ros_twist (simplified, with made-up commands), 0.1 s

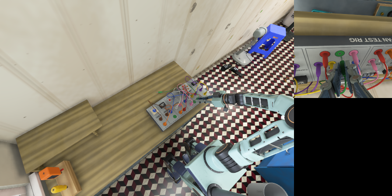R 370 -206 93, 59 23 -77, -36 93 0, 11. Base. Camera 248 396 952, 36 -30 -88, -58 -81 4

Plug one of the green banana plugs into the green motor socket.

twist: {linear: {x: 0.011, y: -0.007, z: -0.017}, angular: {x: 0.00, y: 0.00, z: 0.00}}
gripper: {position: 0.000}
cmd_vel: {linear: {x: 0.000, y: 0.000}, angular: {z: 0.00}}
